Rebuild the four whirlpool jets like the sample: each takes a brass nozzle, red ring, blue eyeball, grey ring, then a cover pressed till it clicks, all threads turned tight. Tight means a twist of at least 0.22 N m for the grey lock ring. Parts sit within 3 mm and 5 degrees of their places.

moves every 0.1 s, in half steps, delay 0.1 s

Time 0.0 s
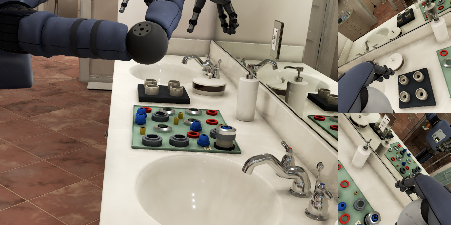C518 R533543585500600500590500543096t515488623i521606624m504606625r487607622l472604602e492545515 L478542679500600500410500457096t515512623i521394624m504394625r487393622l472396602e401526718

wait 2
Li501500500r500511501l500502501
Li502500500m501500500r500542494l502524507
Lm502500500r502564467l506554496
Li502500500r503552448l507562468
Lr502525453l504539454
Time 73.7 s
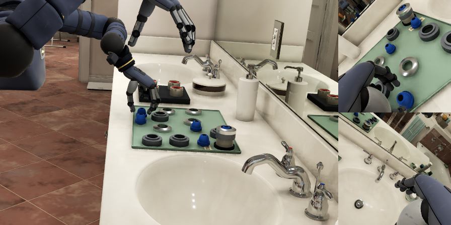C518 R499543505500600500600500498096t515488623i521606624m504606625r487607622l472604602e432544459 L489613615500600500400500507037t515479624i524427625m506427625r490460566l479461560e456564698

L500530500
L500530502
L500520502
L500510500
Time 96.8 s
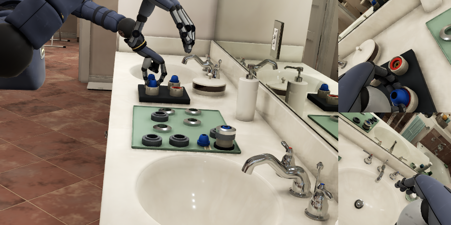C518 R499543505500600500600500498096t515488623i521606624m504606625r487607622l472604602e432544459 L496609692500600500404500471028t515475625i524433625m506431626r490457556l478458551e406545730

L500494498504502501500m500496500r500500503l500500503
L503476492512504504500r500502505l500501504
L510462475516512504500r500501503l501502506
L518462444510526503500t500500499r500503504e542476488
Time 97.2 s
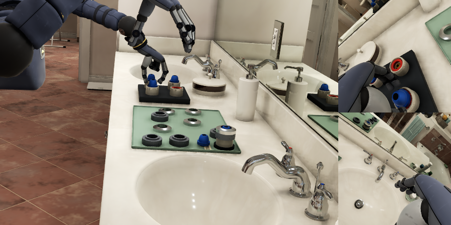C518 R499543505500600500600500498096t515488623i521606624m504606625r487607622l472604602e432544459 L496606691499600505404500474039t515480625i524427625m506426626r490458560l478459554e408544730

L528474415504538501500r500502504l500500502e555474481
L537486396500546500500l500500502
L538498384500550500500
L539504380500552500500r500499502l501501502
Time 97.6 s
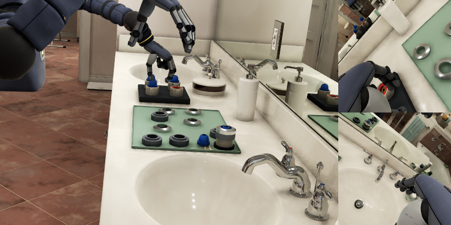C518 R499543505500600500600500498096t515488623i521606624m504606625r487607622l472604602e433545459 L503601672500600509400500503038t515480624i524427625m506426626r490461564l478460558e419539726

L541506380498554500500e580492459
L541508380498554500500e584492447
L539512380498552500500e583496441
L539514380498552500500
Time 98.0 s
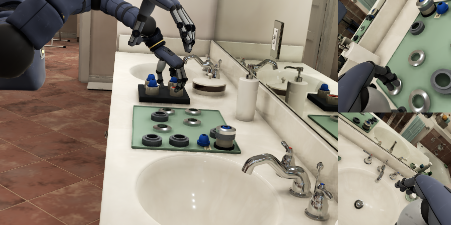C518 R499543505500600500600500498096t515488623i521606624m504606625r487607622l472604602e433544459 L512603646503600508409499542038t515480624i524427625m506426626r490460566l479461560e437538717

L541512382498552498500
L541514382500552498500
L541516382500552500500
L541516382498552500500e568528406
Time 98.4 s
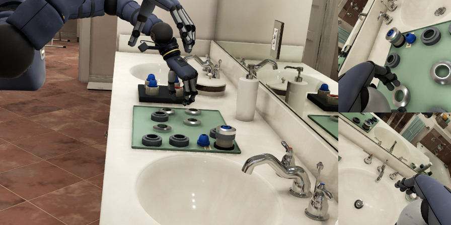C518 R499543505500600500600500498096t515488623i521606624m504606625r487607622l472604602e433544459 L520606621506600507432499573038t515480624i524427625m506426626r490460566l479461560e454540702

L541516382498554498500
L541516382498554498500
L540518386500550500500
L537516396500546498500
